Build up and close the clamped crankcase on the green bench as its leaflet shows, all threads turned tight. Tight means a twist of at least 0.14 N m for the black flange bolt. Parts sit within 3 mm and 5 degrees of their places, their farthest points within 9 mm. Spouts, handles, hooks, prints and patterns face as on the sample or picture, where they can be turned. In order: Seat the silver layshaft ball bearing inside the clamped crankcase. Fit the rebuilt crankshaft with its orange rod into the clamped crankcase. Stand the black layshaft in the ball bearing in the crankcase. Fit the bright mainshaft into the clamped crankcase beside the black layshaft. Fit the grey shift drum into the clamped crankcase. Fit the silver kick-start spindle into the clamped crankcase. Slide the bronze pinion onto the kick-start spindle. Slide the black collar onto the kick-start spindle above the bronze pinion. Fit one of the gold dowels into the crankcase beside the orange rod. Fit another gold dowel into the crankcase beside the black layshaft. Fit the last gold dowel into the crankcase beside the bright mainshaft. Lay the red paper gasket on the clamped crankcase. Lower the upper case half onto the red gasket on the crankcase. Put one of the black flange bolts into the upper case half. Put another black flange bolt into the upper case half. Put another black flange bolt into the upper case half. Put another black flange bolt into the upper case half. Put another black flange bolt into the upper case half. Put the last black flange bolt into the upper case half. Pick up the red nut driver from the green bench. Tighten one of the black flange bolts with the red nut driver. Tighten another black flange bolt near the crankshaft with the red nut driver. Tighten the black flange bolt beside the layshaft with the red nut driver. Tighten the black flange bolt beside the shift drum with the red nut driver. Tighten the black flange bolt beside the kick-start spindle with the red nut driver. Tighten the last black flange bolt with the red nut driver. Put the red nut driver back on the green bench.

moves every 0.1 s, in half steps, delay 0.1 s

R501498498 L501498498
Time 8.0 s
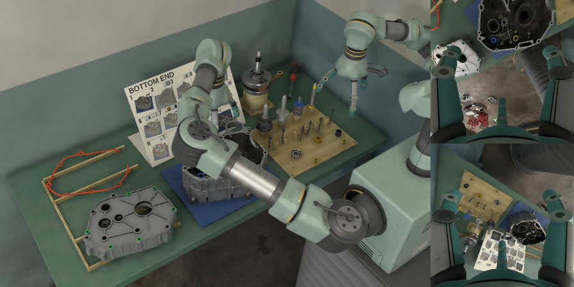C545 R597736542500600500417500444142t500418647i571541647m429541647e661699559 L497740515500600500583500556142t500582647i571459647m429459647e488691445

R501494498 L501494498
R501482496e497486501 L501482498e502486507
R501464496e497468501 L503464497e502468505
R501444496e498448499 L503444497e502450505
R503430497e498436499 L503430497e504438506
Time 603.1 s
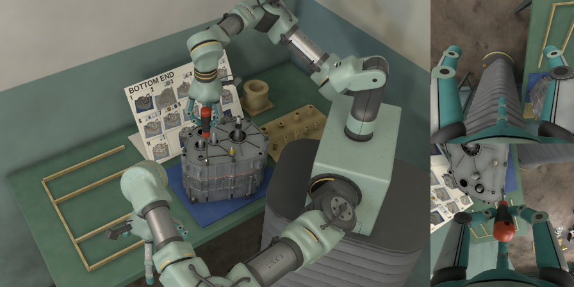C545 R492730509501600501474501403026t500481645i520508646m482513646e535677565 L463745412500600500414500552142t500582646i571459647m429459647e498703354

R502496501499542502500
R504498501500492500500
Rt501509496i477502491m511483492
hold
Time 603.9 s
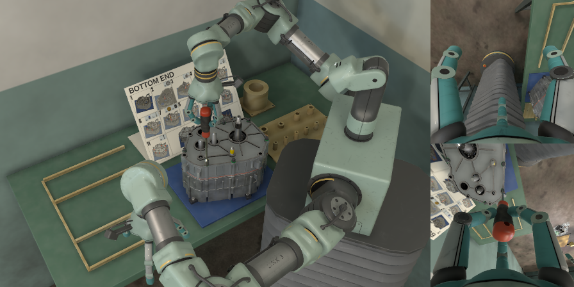C545 R492730509500600500469500405026t500480646i519509646m481511646e535677565 L463745412500600500414500552142t500582646i571459647m429459647e498703354

Rt500499500i501501500m499501500
Rt500498500i502502500m498501500
Rt500496500i502502500m497501500
Ri502502500
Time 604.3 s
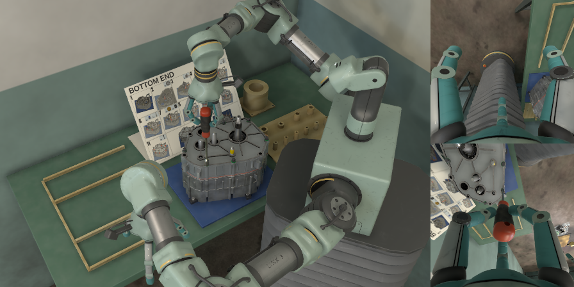C545 R492730509500600500469501405031t500478646i521509646m479513646e535677565 L463745412500600500414500552142t500582646i571459647m429459647e498703354

hold
Rt500498500i501502500
R502498501500492500500i501502500m499500500
R502498501500470500500t500498501i500502500
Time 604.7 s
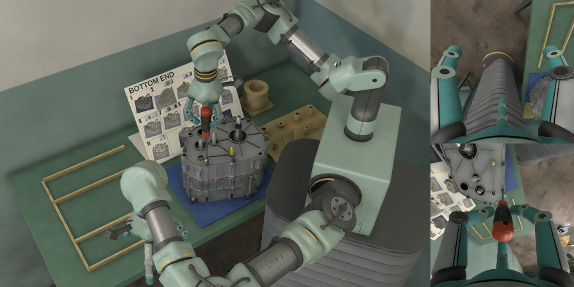C545 R492730509500600500469501405035t500475646i523511646m478514646e535677565 L463745412500600500414500552142t500582646i571459647m429459647e498703354

R503500499500446500500
R503502499500428500500
R504502501500428500500t500504500i496498500m504498500
R504500501499446502500t500505500
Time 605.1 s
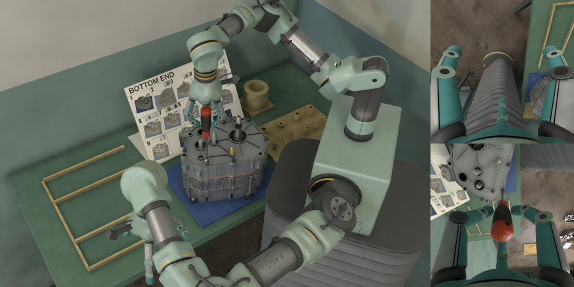C545 R492731509500600500495500400037t500474647i523513646m477514646e535677565 L463745412500600500414500552142t500582646i571459647m429459647e498703354

Rt500505500m504498500
Rt500504500i496498500m504497500
Rt500503499i497498499m504497499
Rt500506497i492495496m509494496
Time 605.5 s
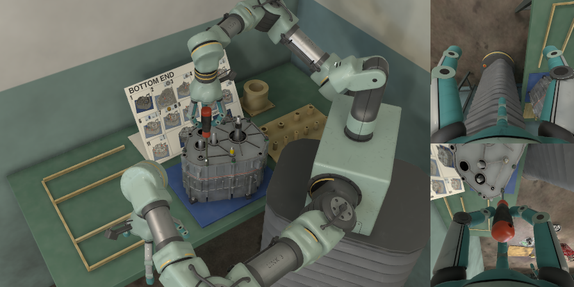C545 R492731509500600500514500401030t500478647i520511647m480512647e535677565 L463745413500600500414500552142t500582646i571459647m429459647e498703354

Rt500510495i487493493m514492492
hold
Rt500509497i489495496m511493495
Rt500504499i493497498m506497498
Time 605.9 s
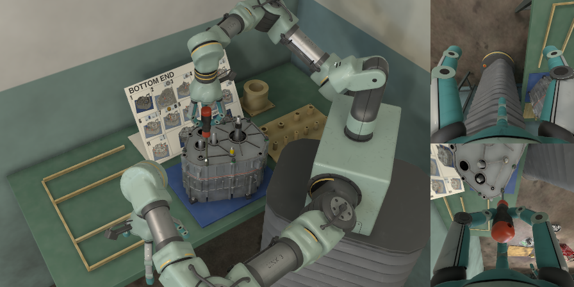C545 R492731509500600500514500401021t500482645i517508645m484509645e535677565 L463746412500600500414500552142t500582646i571459647m429459647e498703354

hold
Rt500504498m508496497
Rm508496497
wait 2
R504490501
R504478501500498500500t500506497i489495495m511496495
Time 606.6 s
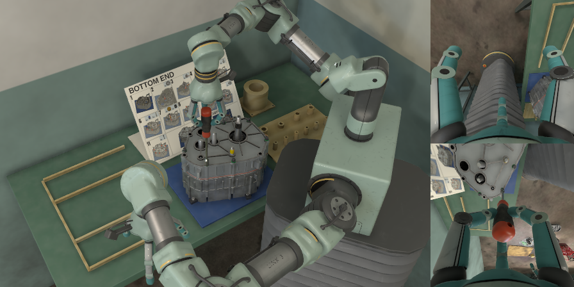C545 R492730509500600500514500401024t500481645i518509646m482509646e535677565 L463745412500600500414500552142t500582646i571459647m429459647e498703354

R506468502500482500500t500507498m512495495
R510462502500462500500t500508497i487494494m513495494
R516466502500426500500t500509496i485494493m515494493
R522472504500396500500t500506497i489496495m511496495
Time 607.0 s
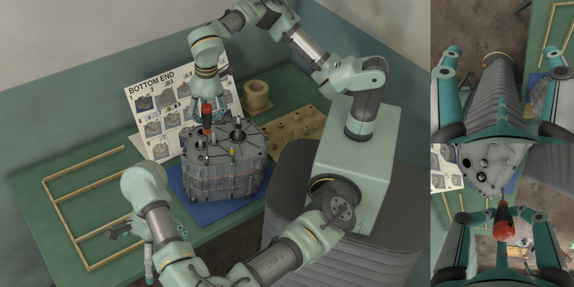C545 R493726509500600500530500405025t500481646i519509646m481510646e537674564 L463746413500600500414500552142t500582646i571459647m429459647e498703354

R525480507500372500500t500507497i488496495m512496495
R527484508500360500500t500508497i487495494m513495494
R530486506500354500500i485494493m515494493
R530488506502352501500t500509497i484494493m515493493
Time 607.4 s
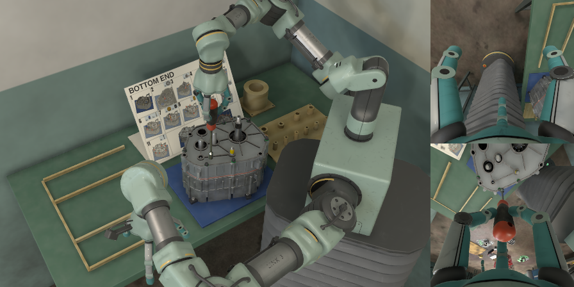C545 R496724510500600500579500439026t500481646i519510646m481510646e539672565 L463745412500600500414500552142t500582646i571459647m429459647e498703354

R530490505502350501500
R530492505500350500500t500509496
R530492505500350500500
R530494505500350500500
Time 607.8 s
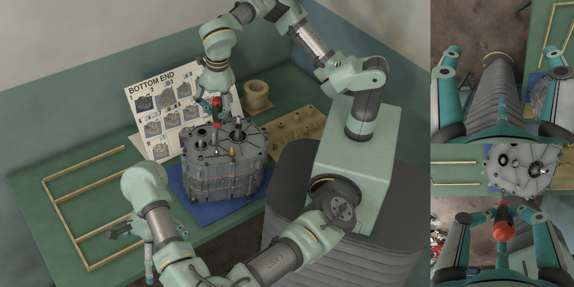C545 R500722511500600500597500524025t500481646i519510646m481510646e542670567 L463745412500600500414500552142t500582646i571459647m429459647e498703354

R530494505500350500500
R530494505500350500500
R530494505500350500500
R530496505500350500500
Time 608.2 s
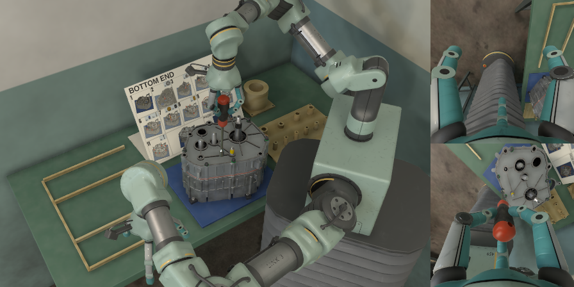C545 R504722511500600500558500581025t500481646i519510646m481510646e544670569 L463745413500600500414500552142t500582646i571459647m429459647e498703354

R530498505502350501500
R530500506502350501500m516494493
R530502506500350500500
R527506508500352500500
